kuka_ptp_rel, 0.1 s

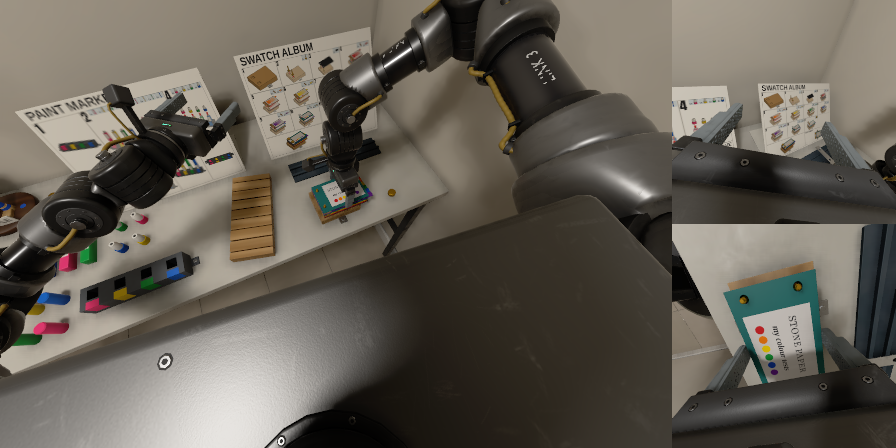R joints 98 16 -124 108 -58 -2 -98, 467 -149 864, 0 -1 -100, 99 12 0, 99. L joints 51 42 -59 131 -7 -52 68, 580 105 1122, 85 -51 -13, -52 -86 0, 110. Torso joints 755. Base. Head -18 65. Camera 108 -18 1429, 41 -13 -90, -30 -95 0

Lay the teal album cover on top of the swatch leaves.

R: PTP_REL {A1 0.02, A2 -0.27, A3 -0.06, A4 -0.18, A5 -0.18, A6 0.17, A7 0.11}
R: GRIP(93.6)
L: PTP_REL {A1 -0.06, A2 -0.02, A3 0.02, A4 -0.03, A5 0.05, A6 0.03, A7 -0.08}
